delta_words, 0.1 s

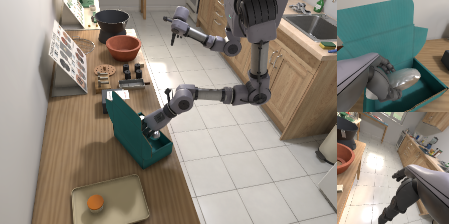R 93 710 1443, -13 99 3, 24 0 97, 96, tips 15 -12 123, 26 105 124, 5 106 125, -16 106 122, -40 102 103. L -26 822 810, -24 91 33, 81 0 59, 47, tips 15 -15 124, 23 -77 126, 5 -77 125, -13 -77 121, -34 -74 109. Base. Camera 1748, 5 67 74, 100 -8 0

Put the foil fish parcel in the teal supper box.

R right 0 L right 1 down 6 near 5 ccw 2 close 15t501482498i499510499m500506499r500501500l500501500 B500500500
